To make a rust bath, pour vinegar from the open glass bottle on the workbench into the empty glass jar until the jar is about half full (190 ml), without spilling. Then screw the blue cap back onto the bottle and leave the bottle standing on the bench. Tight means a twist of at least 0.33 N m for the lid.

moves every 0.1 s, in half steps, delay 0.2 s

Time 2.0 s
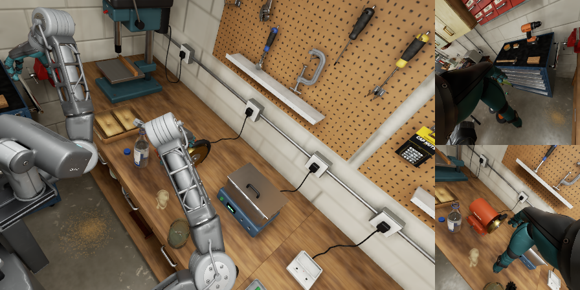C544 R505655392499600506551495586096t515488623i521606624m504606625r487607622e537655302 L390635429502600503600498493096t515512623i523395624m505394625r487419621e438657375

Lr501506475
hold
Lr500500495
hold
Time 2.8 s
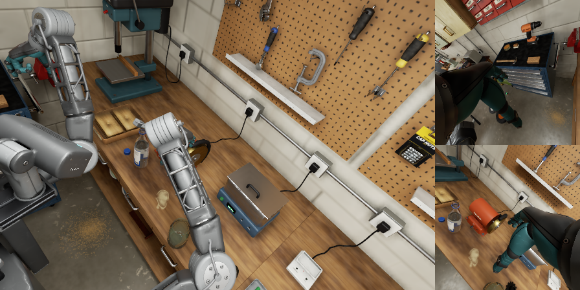C544 R505655392499600506551495586096t515488623i521606624m504606625r487607622e537655302 L390635429502600503600498493096t515512623i524395624m506394625r490460566e438657376

L481496519510508498500e487508522
L479494523510510498500e483506526
L477492527512512498500e481508527
L473490531516514498500e475510535
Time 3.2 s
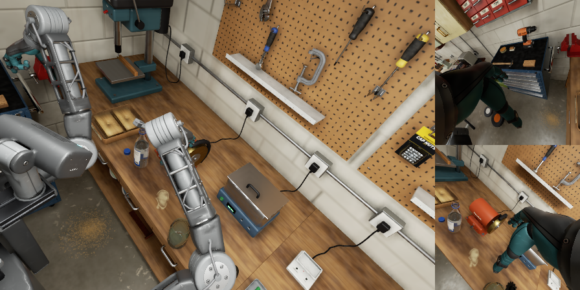C544 R505655392499600506551495586096t515488623i521606624m504606625r487607622e537655302 L387633433504600509599497487096t515512623i524395624m506394625r490460566e435658380

L471484533518514501500e473512535
L469480537520516503500e471514535
L469476539522520507500e465516541
L467470539524522509500e461518543
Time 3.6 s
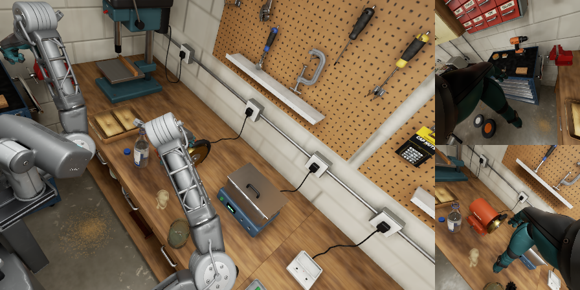C544 R505655392499600506551495586096t515488623i521606624m504606625r487607622e537655302 L381631441505598520597499477096t515512623i524395624m506394625r490460566e430660387

L469466539524524513500e457520543
L471460537526526517500e453520543
L475456537525528523500e447524544
L481450535527528527500e445526542
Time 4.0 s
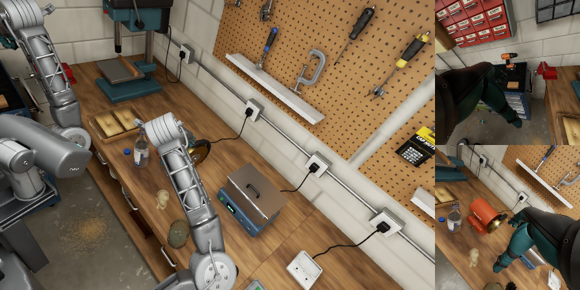C544 R505655392499600506551495586096t515488623i521606624m504606625r487607622e537655302 L376625448503594533593510464096t515512623i524395624m506394625r490460566e424663393

L489450534525530531500e441526540
L499450532523532537500e437528538
L507450530521534543500e433528536
L519454531519536547500e429530534
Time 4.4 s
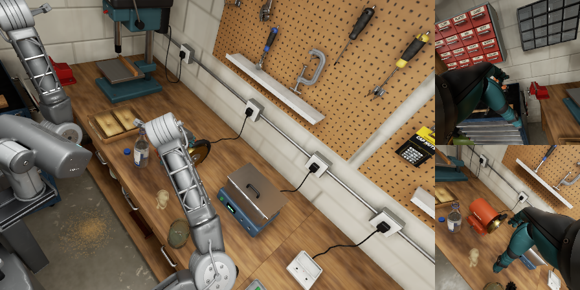C544 R505655392498600506551495586096t515488623i521606624m504606625r487607622e537655302 L372613457491586551577539449096t515512623i524395624m506394625r490460566e409669404

L531460529517538551500e427532530
L545470529512538554500e425532526
L555486530506538558500e421532522
L563498530502540560500e419528518
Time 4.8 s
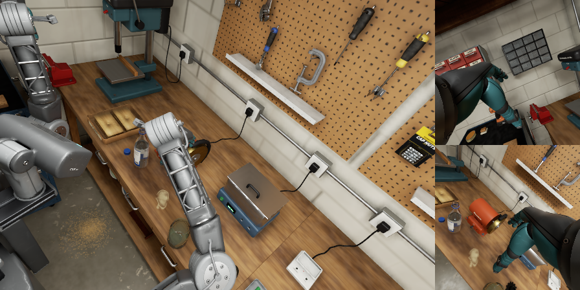C544 R505655392499600506551495586096t515488623i521606624m504606625r487607622e537655302 L377605462479575563548564440096t515512623i524395624m506394625r490460566e399673409

L571520530498540562500e414528513
L575536528494540562500e412524509
L579558530488542558500e418522504
L587572533485542540500e430516500
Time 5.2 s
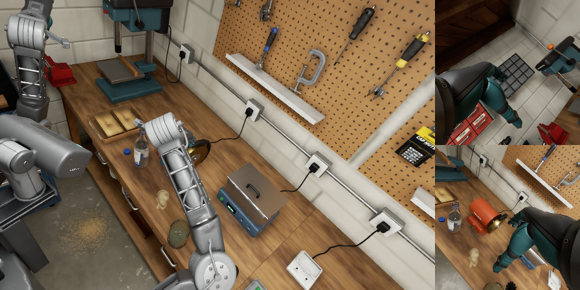C544 R505655392499600506551495586096t515488623i521606624m504606625r487607622e537655302 L390605469467562571500575434096t515512623i524395624m506394625r490460566e382679413

L595584531483542520500e434512496
L593602529478540507500e438514494
L583610520472536501500e440510492
L570622514466532499500e448506492
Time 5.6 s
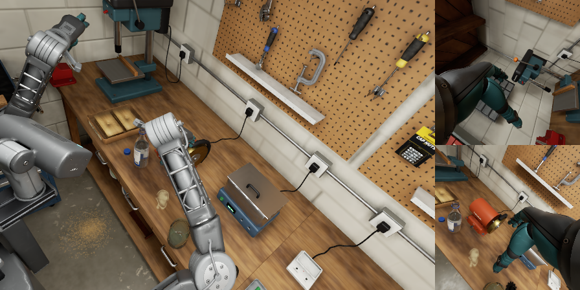C544 R505655392499600506551495586096t515488623i521606624m504606625r487607622e537655302 L408620475471561574463564433096t515512623i524395624m506394625r490460566e367682414

L558624508462528497500e450504491
L546628501460524495500e450504489
L534624493458518493500e448500486
L522624487458514493500e454504487
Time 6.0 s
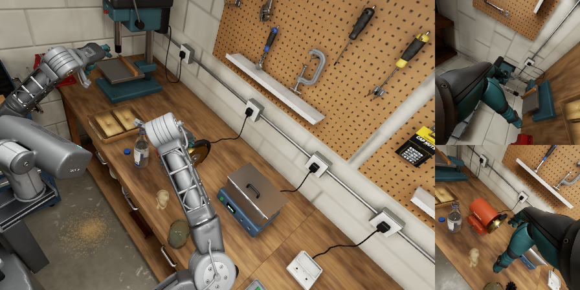C544 R505655392499600507551495586096t515488623i521606624m504606625r487607622e537655302 L424649477487579560446545429096t515512623i524395624m506394625r490460566e354684412

L515614482458510493500e458502487
L509606478458508491500e462504487
L501598478460504493500e466504487
L499586476464502493500e468502487
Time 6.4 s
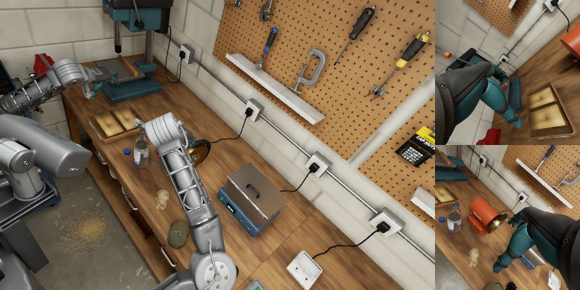C544 R505655392498600506551495586096t515488623i521606624m504606625r487607622e537655302 L427673473494593536441526423096t515512623i524395624m506394625r490460566e345684409

L497576476468500493500e474502489
L493564478470498493500e474498489
L493554480474498495500e480496491
L492542484480498495500e486498494
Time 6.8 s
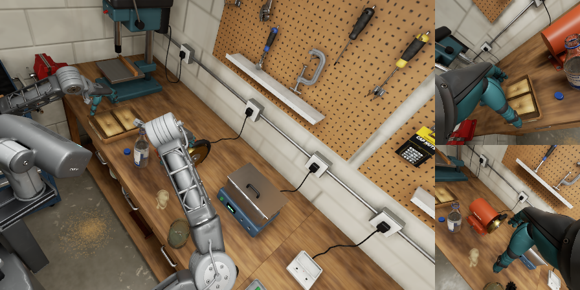C544 R505655392498600506551495586096t515488623i521606624m504606625r487607622e537655302 L427688468497599516442511420096t515512623i524395624m506394625r490460566e340685408

L496532486484498498500e488502494
L496524490488498498500e492502496
L498512494e496500498
Le496500498
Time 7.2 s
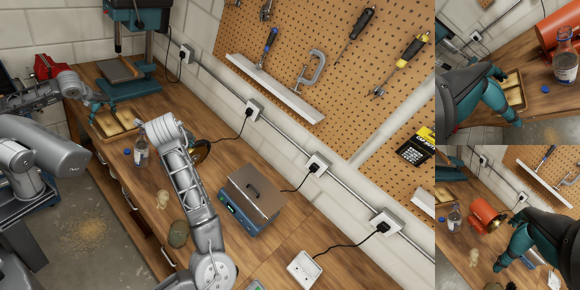C544 R505655392499600506551495586096t515488623i521606624m504606625r487607622e537655302 L426697463500600501443501418096t515512623i524395624m506394625r490460566e337685406

L500500500
hold
hold
hold
R498506502502502502500 L504504500t500499500m500501500
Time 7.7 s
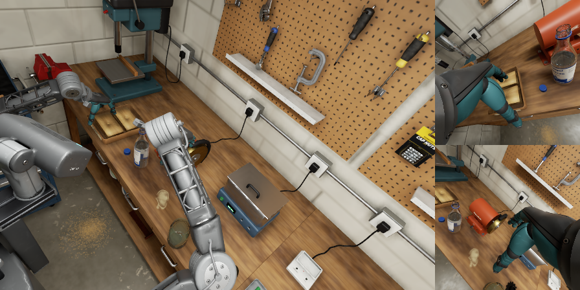C544 R505655392499600506551495586096t515488623i521606624m504606625r487607622e537655302 L426698463500600501443500418096t515512623i524395624m506394625r490460566e336685406

R494512506506504506500 L508510500i500503501m501500500
R488526512512506512500 L514520498498500500500t500493502i499506502m500503501
R482538515518510517500 L520526499t500496501i500504501m500505500
R475550521523512521500 L526534499t500497501i500502500
R473558525525514525500t500501500i500499500r500499500 L530536499t500497500i500503499m500504499
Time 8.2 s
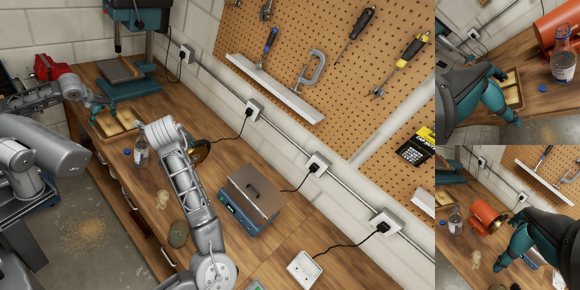C544 R504658393495599511553494585096t515488623i521606624m504606625r487607622e538657302 L427700463500600500443500418096t515510624i524398625m506395626r490460566e337685406

R473562527527516527500m500499500 L530538499t500496501i500501500m500501500
R471562527527516527500t500502500i500499500m500498500 L528540499t500484502i500506502m500507501r500500498
R469562525527514525500t500499500m500499500 L530540499t500497500i500502500m500503500r500500501
R471562525527514525500t500499500 L530538499t500487501i499508501m500508500r500500499
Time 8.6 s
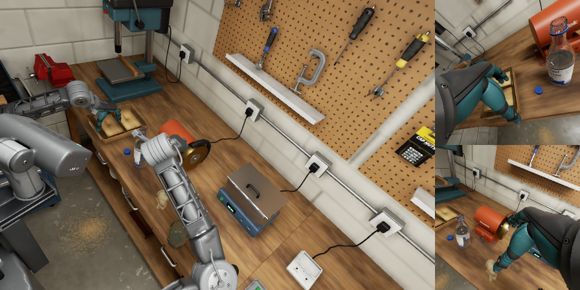C544 R499668399481594529562489577096t515489623i521604624m504606625r487606622e541668300 L433707463500600500443500418089t515505625i524402625m506400625r490460566e340688407

R471562525527516527500e502558496 L530538499t500504499i500499499m500504500r500500501
R471562527527516527500t500501500r500499500e500560496 L528540499t500503499i500501499m500505500e514510504
R471564527527516527500e496564498 L530538499t500505498m500503500
R469562527527516527500m500499500 L528534499t500495499i500507500m500505500
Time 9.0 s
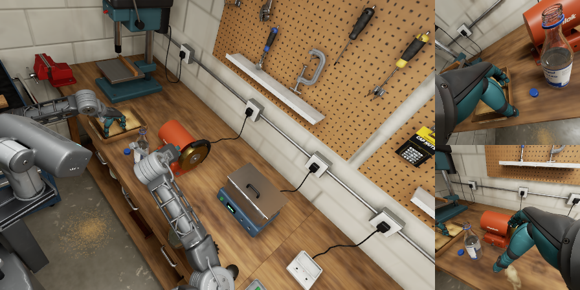C544 R492682406469580551573486566096t515488623i521604624m504605625r487606622e542684299 L439716462500600500443500418074t515496626i523406626m506408626r490460565e345692408

R469566527527516527500 L530540497t500492500i500504500m500506499r500500499
R469564527527516525500 L528540499t500497500i500503500m500504500r500500501
R469564527527516525500 L528536501t500497500i500503500m500502500
R467562529527516527500t500501501i500499501 L524532501t500497500i500504500m500502501r500500501
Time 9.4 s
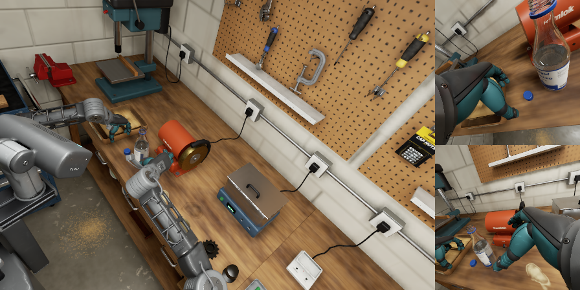C544 R486694412463562569582488555096t515489623i521604624m504604625r488605622e539698300 L445724462500600500443500418065t515493625i523412626m506415625r490460565e349694409

R469564529527516527500e460578507 L518524499m500501500
R469564527527516525500e456574505 L512514498t500497500i500501500m500502500r500500499
R471558525525514523500e456568505 L506506500t500488499i500505500m500507499r500500497
R475550521521512521500m500499500r500499500e456560503 Lt500497500i500502500m500502500r500500499
